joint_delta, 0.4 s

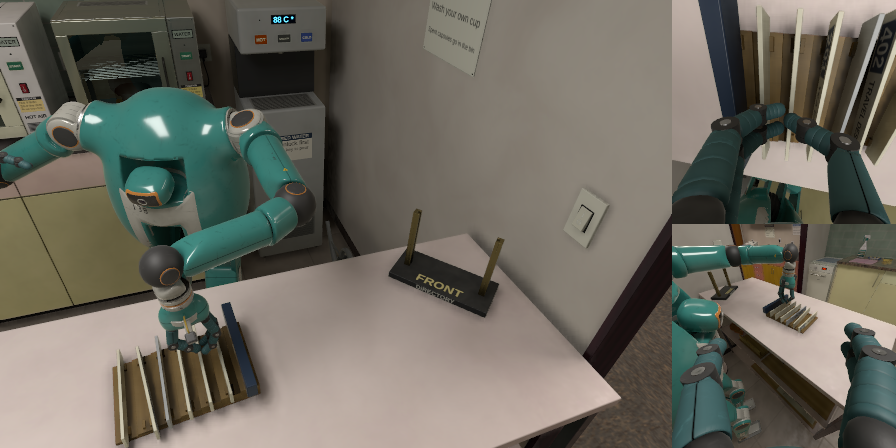R joints -1 56 52 132 128 -79 63, 276 -283 322, 41 86 -31, 91 -42 3, 126, tips 0 -75 146, 12 74 147, -12 74 147. L joints 82 48 -63 80 -97 100 -16, 521 209 98, -5 11 -99, 43 -89 -12, 0, tips 0 8 142, 12 -7 144, -12 -7 144. Torso joints 486. Base. Camera 1062 475 842, -80 0 -61, -3 100 4

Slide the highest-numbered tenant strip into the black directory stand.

L496498498501497495501514t500508503i500492502m500492502
